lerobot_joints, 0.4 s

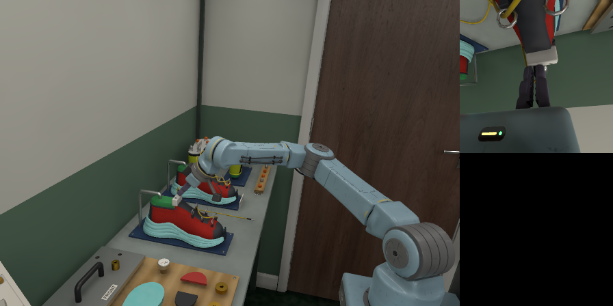R joints 60 81 97 95 97 -76 -118, 696 -171 158, 63 0 -78, 0 100 0, 5. Torso joints 506. Camera 367 722 630, 19 -92 -33, -97 -22 7
{"j1.pos": 60.2, "j2.pos": 80.8, "j3.pos": 96.9, "j4.pos": 95.0, "j5.pos": 96.9, "j6.pos": -76.4, "j7.pos": -118.1, "grip.pos": 7, "t1.pos": 506.3}

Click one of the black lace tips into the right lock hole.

{"j1.pos": 60.5, "j2.pos": 80.5, "j3.pos": 97.0, "j4.pos": 95.5, "j5.pos": 97.3, "j6.pos": -76.4, "j7.pos": -118.1, "grip.pos": 27, "t1.pos": 506.3}
